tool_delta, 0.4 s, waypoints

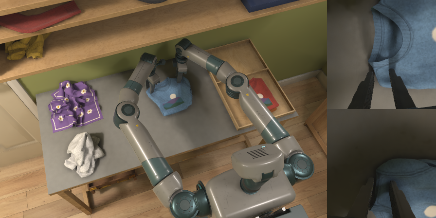R 77 1370 977, -7 100 -2, 10 -1 -99, 32. L -88 1370 903, -2 100 3, 65 4 -76, 32. Base. Camera 2191, -1 87 49, 100 1 0

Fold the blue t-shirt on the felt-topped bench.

R501500504500500500493 L500500504500500500494 B500500500
